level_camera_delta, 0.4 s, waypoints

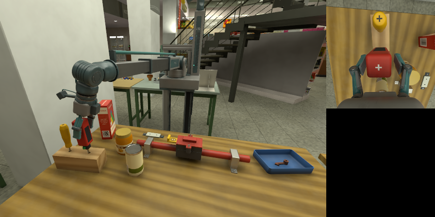R -306 306 514, -28 96 4, 13 -1 99, 67. Base. Camera 485, 0 39 92, 100 0 0

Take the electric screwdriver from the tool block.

R496489500496500469500
